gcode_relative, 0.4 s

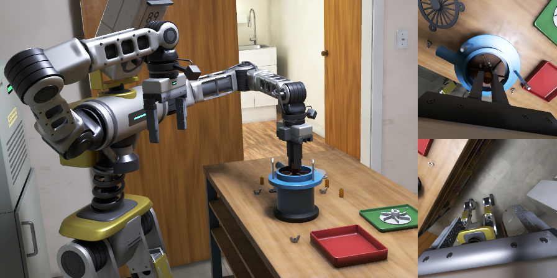R 296 -170 1224, 0 0 -100, 0 -100 0, 110. L 442 281 1021, 0 0 -100, 82 -57 0, 17. Base. Camera 894 -1154 1497, -44 86 -25, 90 44 -6

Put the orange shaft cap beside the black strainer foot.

T2 G91 G1 X-0.2 Y0.5 Z2.7 A0.0 B0.0 C0.0 S0.0
